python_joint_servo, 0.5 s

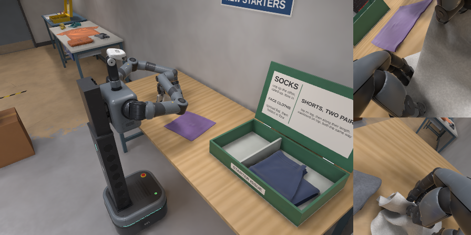R joints 73 16 -61 94 78 -65 -6, 460 224 111, -1 1 -100, -3 100 1, 0, tips 17 44 120, 25 60 124, 6 58 124, -13 53 121. L joints 82 62 -93 79 140 -62 -85, 586 205 18, 1 0 -100, 18 98 0, 45, tips 17 -16 124, 26 -78 125, 6 -77 124, -15 -76 121. Torso joints 570. Base. Camera -310 -1376 1076, 40 72 -56, 85 -52 -6
right.servo_j([1.266, 0.282, -1.069, 1.635, 1.359, -1.127, -0.106])
right.gripper.move(0.000)
right.move_thumb(0.017, 0.044, 0.120)
right.move_index(0.025, 0.060, 0.124)
right.move_middle(0.006, 0.058, 0.124)
right.move_ring(-0.013, 0.053, 0.121)
left.servo_j([1.436, 1.081, -1.623, 1.383, 2.447, -1.089, -1.488])
left.gripper.move(0.045)
left.move_thumb(0.017, -0.016, 0.124)
left.move_index(0.026, -0.078, 0.125)
left.move_middle(0.006, -0.077, 0.124)
left.move_ring(-0.015, -0.076, 0.121)
torso.move(0.570)
base.move(0.000, 0.000, 0.000)

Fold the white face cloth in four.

right.servo_j([1.267, 0.282, -1.069, 1.634, 1.359, -1.127, -0.106])
right.move_thumb(0.023, 0.074, 0.103)
right.move_index(0.023, 0.036, 0.113)
right.move_middle(0.006, 0.046, 0.119)
left.servo_j([1.434, 1.079, -1.626, 1.383, 2.444, -1.086, -1.488])
left.gripper.move(0.000)
left.move_thumb(0.021, -0.057, 0.110)
left.move_index(0.025, -0.053, 0.119)
left.move_middle(0.006, -0.062, 0.121)
left.move_ring(-0.014, -0.067, 0.121)
